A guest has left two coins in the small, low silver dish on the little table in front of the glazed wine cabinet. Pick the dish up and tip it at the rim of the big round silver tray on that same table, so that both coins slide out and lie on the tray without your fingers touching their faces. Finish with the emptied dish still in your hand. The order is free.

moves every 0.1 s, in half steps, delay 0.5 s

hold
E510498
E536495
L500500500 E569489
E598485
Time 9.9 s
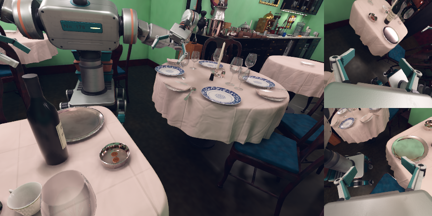C531 R362559423570565529531509405144e253492454 L510552464454565439411467532144e539553576

E612483
E606484
E580488
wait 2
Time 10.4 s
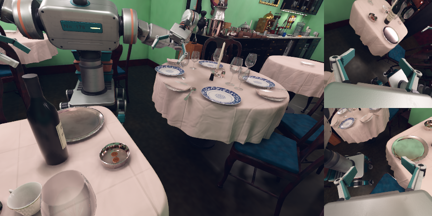C531 R362559423570565529531509405144e253492454 L510552464454565439411467532144e539553576

hold
hold
hold
hold
hold
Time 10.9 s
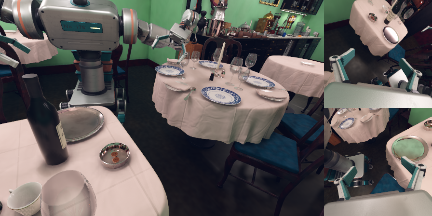C531 R362559423570565529531509405144e253492454 L510552464454565439411467532144e539553576

L495510489494500502500
L489522474488498504489
L481536457479498505500
L475544444473496507467
L469550429465496510500
L462554416461496511468
L458556407458496510500
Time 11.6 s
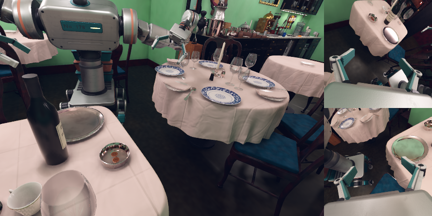C531 R362559423570565529531509405144e253492454 L509553462453562437412467533144e538554577

L503502500500500500500
L499502498
hold
hold
hold
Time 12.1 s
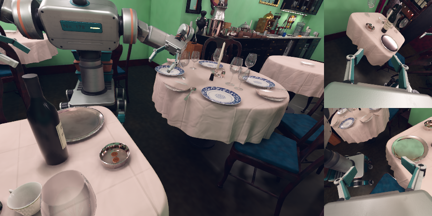C531 R362559423570565529531509405144e253492454 L505560453452551428412469537079e536561578

R513480505506502491500
R529462509513506483500
R540442511519508474500
R543432511521508470500
R537434508521508470500
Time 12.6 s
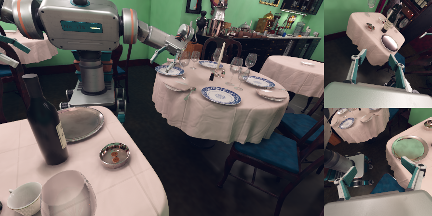C531 R362559423570565529531509405144e253492454 L505560453452551428412469537079e536560577

R531442505519508474500
R518462502513506483500
hold
hold
hold
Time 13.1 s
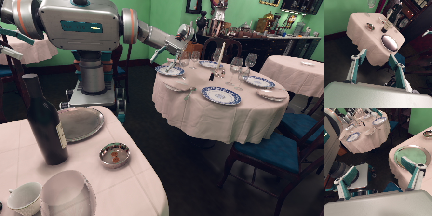C531 R369547425581548532529515405144e251497453 L505560453452551428412469537079e536560577

R500498500 L500498500
R500484503499500498500e499490506 L500484500497500500500e499496498
R499462506496500498500e499470513 L501462502e499482498
R497442507e504446519 L500440503496500498500e500464500
R499430506e508434519 L498430504e502446499
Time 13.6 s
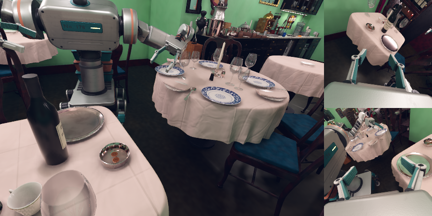C531 R372542425585540533527518406144e250499453 L505560453452551428412469537079e536560577

R501436502e513432515 L498436501e506438501
R502448496e513440511 L502448499e504440502
R500458497e513444508 L502458499e504440505
R500466497501500502500e512450503 L502464499503500500500e501444504
R502478496503500500500e513456501 L500480497e499448506
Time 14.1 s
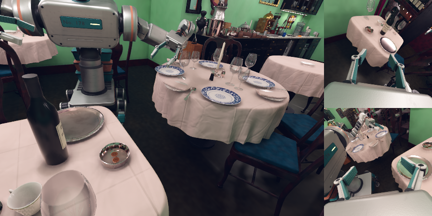C531 R371533426586540532528516405144e250491456 L505550453452549427412471538079e536555577

R502496496 L500496497504500502500
R500504497503500500500
hold
hold
hold
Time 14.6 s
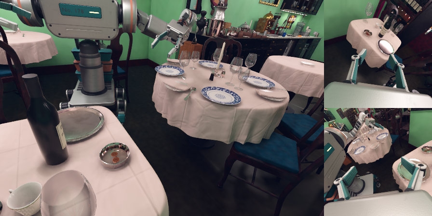C531 R372523426586540533528517406144e253479458 L505541453452550428412470538079e537542577

hold
L497504482500500500497
L493510463500500500484
L489514444500500497500
L486514436500498497466
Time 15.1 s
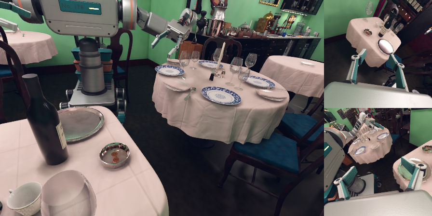C531 R372523425586540533528518406144e254478457 L505542453452550428413469537079e536541578

L488510439501498494500e519458452
L490506445503498493474e511490443
R500500500 L487502448503498488500e503524429
L479502444507496483500e498534415
L469508436508496477500
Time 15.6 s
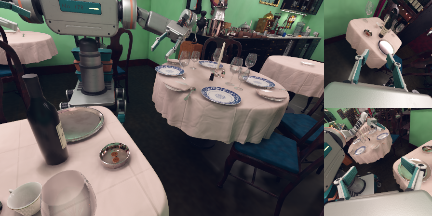C531 R372523425586540533528518406144e254478457 L503544445452551429412469537050e540533572

L460518423509496469500
L454532412510498466500
L449544401507500465500
L448552400502502469500
L448558400499504471500
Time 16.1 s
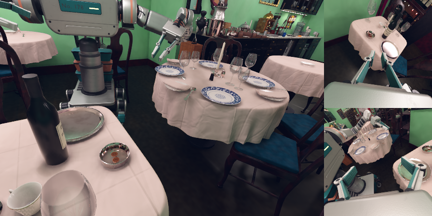C531 R372523425586540533528518406144e254477457 L500545432459559430409477534024e541535556

L449562401495506476500
L449566401495508479500
L450568403493508483500
L452568402494506485500
L453570403495506489500
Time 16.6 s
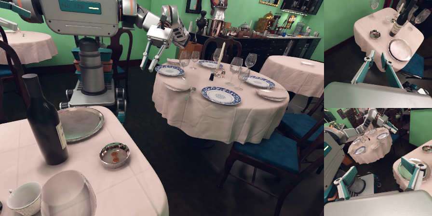C531 R372524425586540533528518406144e254477457 L489555411474570434406498535024e535541528

L454572402496504491500
L456574404494504492500
L457572406495504494500
L459568412
L463562421
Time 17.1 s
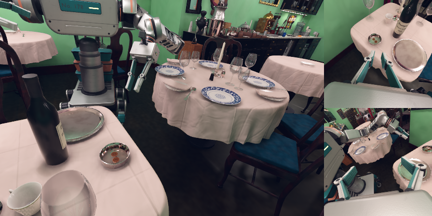C531 R372523425586540533528518406144e254477457 L478569390479571433409511540024e522547508

L471554435
L477542450
L485530466
L493518483
hold
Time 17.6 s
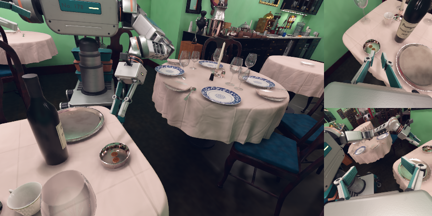C531 R372524425586540533528518406144e254477457 L468584369480571432411516542024e506551493

L502502499
hold
hold
L499514491
L496530484
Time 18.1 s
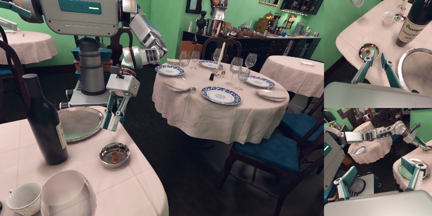C531 R372523425586540533528518406144e254477457 L464590362480570432411516542024e499552488

L491548474
L491556470
L492556469
L492552471
L494542477
L496530484
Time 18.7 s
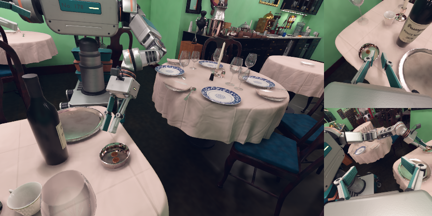C531 R372523425586540533528518406144e254477457 L464593360480570432411516542024e495553486

L499516491
hold
hold
hold
L500500500500498500476
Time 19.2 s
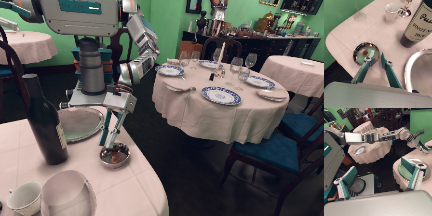C531 R372524425586540533528518406144e254477457 L462605354480570432411516542024e486554482

hold
hold
hold
L500500500
hold
L500494500
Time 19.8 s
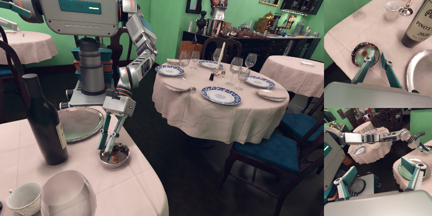C531 R372523425586540533528518406144e254477457 L462606353481570431410516541019e485554482

L500480500
L497464502
L492448506e518496504
L487448509e519498506
L484454512e517498507
L485468511
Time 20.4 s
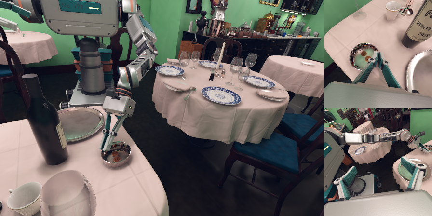C531 R372524425586540533528518406144e254477457 L462606353481570432410515541005e486554482

hold
L497494502
hold
hold
hold
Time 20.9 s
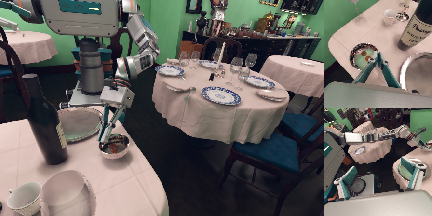C531 R372523425586540533528518406144e254478457 L460596355481570431410516541005e490553483

hold
L495498521
L486498539502500503500
L466496559506500508500
L445494567511500512500
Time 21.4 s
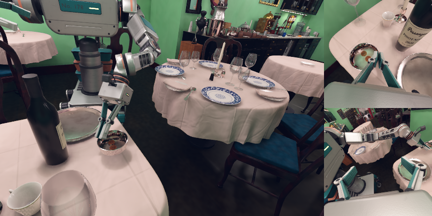C531 R372523425586540533528518406144e254478457 L459595355481570431410516541005e490552483

L418496574514498517500
L402494576517498520500e514502509
L390492577522498524500e506498501
L388486573525498529500
L385486570528496532500
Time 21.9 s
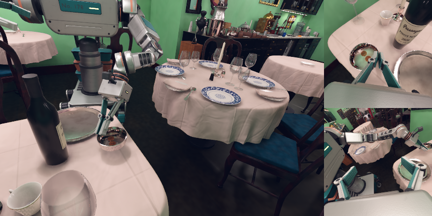C531 R372523425586540533528518406144e254478457 L456594362479571433410512541005e495556487

L387488566529496533500
L394486559528496536500
L403484553528496536500
L417482542528496536500
L428484537528496536500
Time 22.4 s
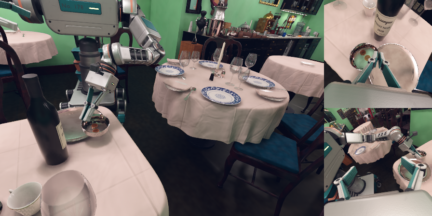C531 R372523425586540533528518406144e254478457 L434592379468576443408491539005e495557488

L444486528528496536500
L455488523528496536500
L469488515527496537500
L477492509527496537500
L486496505527496537500
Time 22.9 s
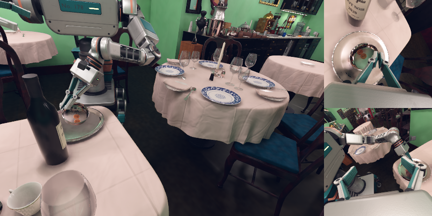C531 R372523425586540533528518406144e254478457 L412589391449575458414459530005e489560487

L493496500527496535500
L499498498528496536500
L502500496526496536500
L505502494526496536500
L505502494525496534500
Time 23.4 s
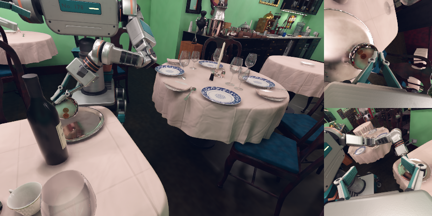C531 R372523425586540533528518406144e254478457 L404587395430565472429431516005e484564487

L505500494523496532500
L506500495522496531500
L505498496520496528500
L503500498519496526500
L502500499519496526500
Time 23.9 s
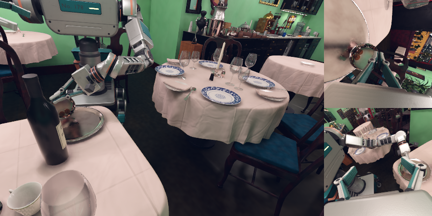C531 R372523425586540533528518406144e254478457 L404587394414548482451413498005e479566487

L500502500519496526500
L500502500517498527500
L502504499517498527500
L500504500515498524500
L500502500514498519500
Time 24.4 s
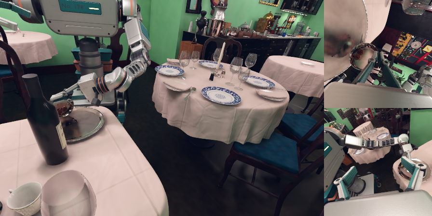C531 R372523425586540533528518406144e254478457 L405587393406531486472406482005e476567486

hold
L500500500505500506500
hold
hold
hold
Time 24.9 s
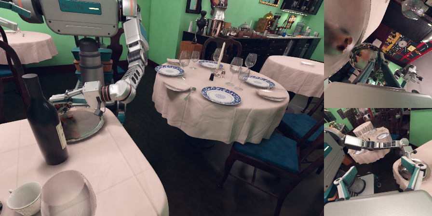C531 R372524425586540533528518406144e254478457 L405588393402513487491405469005e472567485

L500496500490504493500
L500490500478508486500
L501482502463514480500
L501478502454518474500
L501476502448522469500e512468482
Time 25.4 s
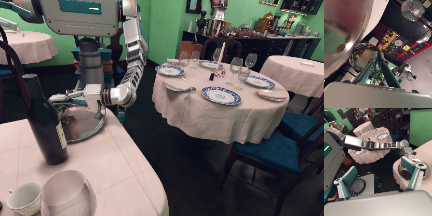C531 R372523425586540533528518406144e254478457 L405588393401510487495406467005e471566484

L501476502444524466500
L501476502444524466500
L502478499442524468500
L502480499442522468500
L502480499442522468500
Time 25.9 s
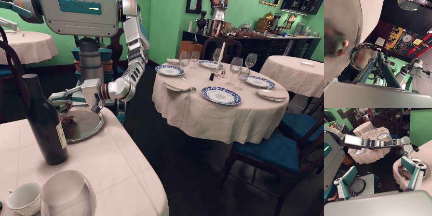C531 R372523425586540533528518406144e254478457 L405585393403523493478403494005e473562482

L501482502442522468500
L501484502442524468500
L502488499444524466500
L502490499445524468500e520492503
L502492499446522470500
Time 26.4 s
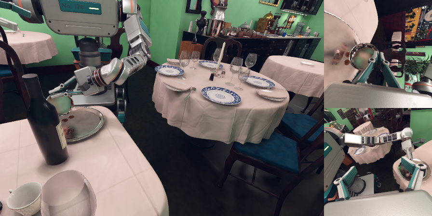C531 R372524425586540533528518406144e254478457 L405580393411545494457419541005e478556480

L502494499450520472500
L502496499458516476500
L502498499467512482500
L500498500480508490500
hold
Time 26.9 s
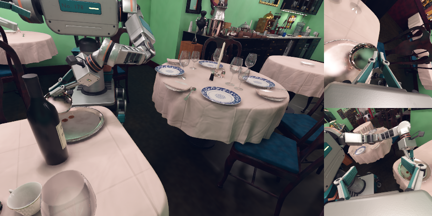C531 R372524425586540533528518406144e254478457 L405578393423562486452457576005e483554480

hold
hold
hold
hold
hold
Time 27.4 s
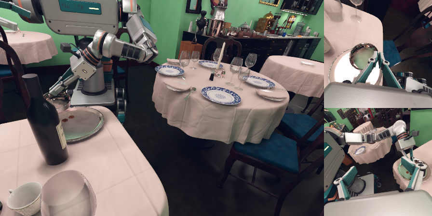C531 R372523425586540533528518406144e254478457 L405577393429567478455482588005e487554482

hold
hold
hold
hold
hold
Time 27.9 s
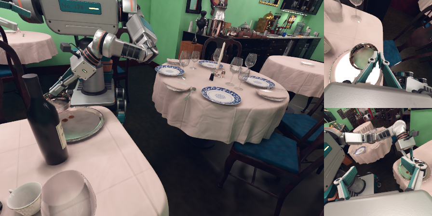C531 R372523425586540533528518406144e254478457 L405577393429567478455482588005e487554482

hold
hold
hold
hold
hold
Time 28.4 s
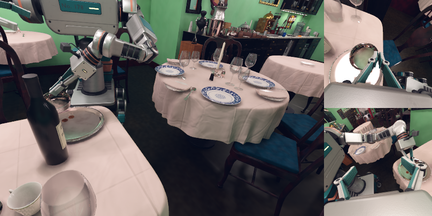C531 R372523425586540533528518406144e254478457 L405577393429567478455482588005e487554481

done
